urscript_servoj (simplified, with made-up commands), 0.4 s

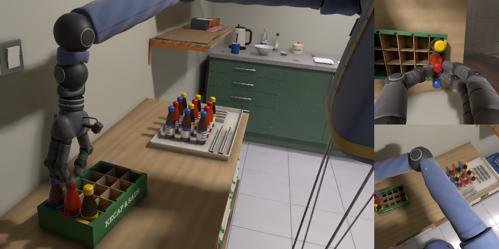R joints 91 -3 -109 74 -67 7 83, 780 248 183, 0 9 -100, 7 99 9, 22, tips 0 -23 175, 15 23 178, -15 22 177. Torso joints 917. Base. Camera 288 879 663, 26 -88 -39, -95 -31 7
servoj([1.5886, -0.0539, -1.8986, 1.2994, -1.1642, 0.1151, 1.4427])
rq_move(218)
set_thumb([0.000, -0.023, 0.175])
set_index([0.015, 0.023, 0.178])
set_middle([-0.015, 0.022, 0.177])
set_torso([0.917])
set_base([0.000, 0.000, 0.0000])

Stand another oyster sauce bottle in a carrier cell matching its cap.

servoj([1.6087, 0.0930, -1.8810, 1.4931, -1.1722, 0.0628, 1.5241])
rq_move(205)
set_thumb([0.000, -0.027, 0.176])
set_index([0.015, 0.026, 0.179])
set_middle([-0.015, 0.025, 0.178])
set_torso([0.926])
set_base([0.000, 0.000, -0.0002])
